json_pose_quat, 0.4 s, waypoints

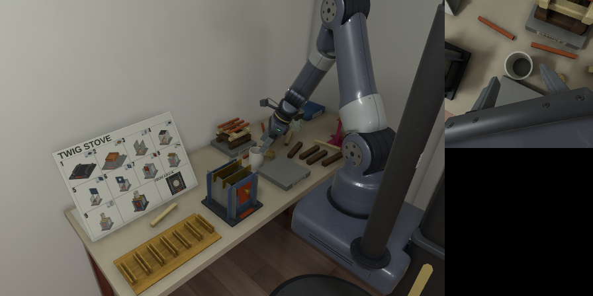R 464 -49 107, 35 30 -89, 64 -77 0, 72. Base. Camera -210 749 748, 63 -56 -54, -66 -75 -1
{"arm": {"position": [0.464, -0.049, 0.107], "rotation": [0.081, -0.913, -0.332, -0.223], "gripper": 0.072}, "base": [0.000, 0.000, 0.000]}

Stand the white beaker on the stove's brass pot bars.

{"arm": {"position": [0.483, -0.034, 0.060]}}
